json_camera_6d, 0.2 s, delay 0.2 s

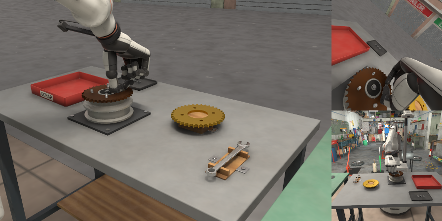R -125 -57 978, 2 92 39, 45 -35 82, 0, tips 24 51 154, 26 80 157, 9 62 96, -14 59 85, -30 57 78. Base. Camera 409, -1 -92 -39
{"arm": {"position": [-0.125, -0.057, 0.978], "rotation": [-0.892, -0.163, 0.423, 0.453, -0.354, 0.819], "gripper": 0.000, "thumb": [0.024, 0.051, 0.154], "index": [0.026, 0.080, 0.157], "middle": [0.009, 0.062, 0.096], "ring": [-0.014, 0.059, 0.085], "little": [-0.030, 0.057, 0.078]}, "base": [0.000, 0.000, 0.000]}

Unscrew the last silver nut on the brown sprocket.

{"arm": {"position": [-0.125, -0.057, 0.980], "rotation": [-0.999, 0.024, -0.028, -0.035, -0.395, 0.918], "gripper": 0.000, "thumb": [0.025, 0.054, 0.153], "index": [0.026, 0.076, 0.156], "middle": [0.009, 0.062, 0.096], "ring": [-0.015, 0.059, 0.085], "little": [-0.030, 0.057, 0.077]}, "base": [0.000, 0.000, 0.000]}
